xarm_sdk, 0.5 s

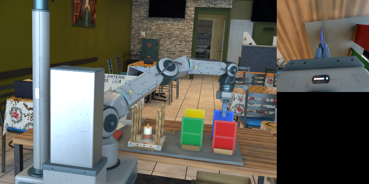R 566 -471 145, 1 0 -100, -100 3 -1, 3. Base. Camera -994 -339 504, 97 18 -17, 20 -98 5
arm.set_servo_cartesian([565.7, -470.7, 145.1, -179.6, 0.2, -91.6])
arm.set_gripper_position(22)
base.move(0.0, 0.0, 0.0)

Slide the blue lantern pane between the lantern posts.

arm.set_servo_cartesian([554.6, -457.2, 212.0, -179.6, 0.2, -83.5])
arm.set_gripper_position(0)
base.move(-0.1, 0.0, 0.0)
